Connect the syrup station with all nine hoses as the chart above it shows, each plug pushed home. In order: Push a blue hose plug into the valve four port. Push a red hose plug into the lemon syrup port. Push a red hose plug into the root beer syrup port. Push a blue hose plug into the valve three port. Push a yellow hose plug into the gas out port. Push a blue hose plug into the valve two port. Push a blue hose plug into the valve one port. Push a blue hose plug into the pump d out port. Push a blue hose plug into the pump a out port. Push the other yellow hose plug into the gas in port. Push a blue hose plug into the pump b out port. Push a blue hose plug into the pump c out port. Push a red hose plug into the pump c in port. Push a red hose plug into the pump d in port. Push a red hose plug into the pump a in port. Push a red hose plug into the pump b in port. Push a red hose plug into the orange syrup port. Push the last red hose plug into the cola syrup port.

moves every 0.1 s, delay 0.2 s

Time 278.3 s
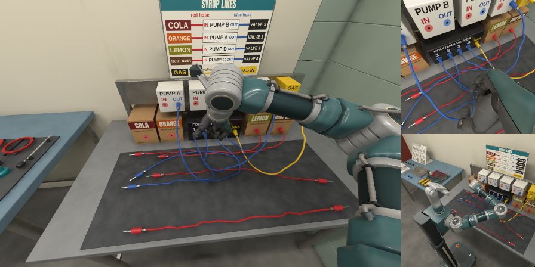C541 R497579336450586499561536571017t517525606i517569607m506544574r490540566l478539559e583546307 E494541

R443507487507483496500
R443508487507483496500
R444510487507483495500
R447515488507483495500e454498508
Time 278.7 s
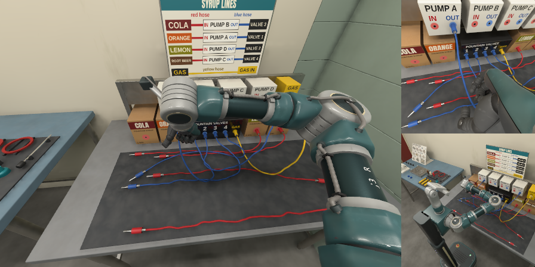C541 R473582331456590496542525587017t517525606i517569607m506544574r490540566l478539559e562544315 E494541

R450522489507482495500e457501505
R457531491507482496500e466510504
R464540492507482496500e470516502
R473548494507484496500e480521502
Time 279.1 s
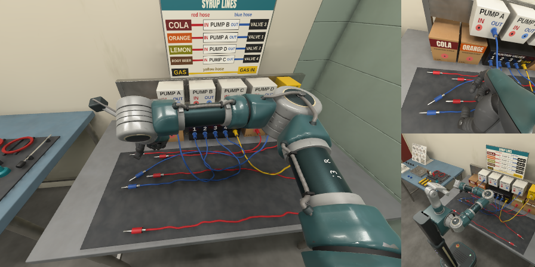C541 R450591326466594494517512598017t517525606i517569607m506544574r490540566l478539559e544545318 E494541

R480554495506485496500e484524501
R485556496506486497500e488525501
R489555497505488497500
R494544498503492498500
